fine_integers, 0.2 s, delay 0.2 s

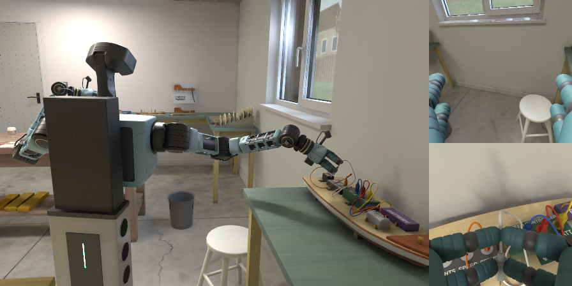R 145 -835 169, -8 -87 -49, -99 10 -1, 0, tips 19 -6 108, 19 7 108, -19 10 110, -19 -10 110. L 453 176 371, 50 -83 -23, -86 -49 -10, 112, tips 19 66 131, 19 -66 131, -19 -66 131, -19 66 131. Camera -893 -456 476, 97 9 -22, 9 -100 2
14481,-83545,16863,14771,-16472,8763,0,1857,-626,10833,1857,719,10827,-1857,987,10965,-1857,-999,10984,45309,17621,37056,17773,-11294,14911,11170,1857,6612,13103,1857,-6616,13100,-1857,-6616,13100,-1857,6616,13100

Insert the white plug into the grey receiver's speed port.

18559,-86639,16467,12724,-13541,10682,0,1857,-451,10727,1857,428,10628,-1857,474,10674,-1857,-498,10663,45302,17610,37057,17759,-11297,14909,11170,1857,6612,13103,1857,-6616,13100,-1857,-6616,13100,-1857,6616,13100
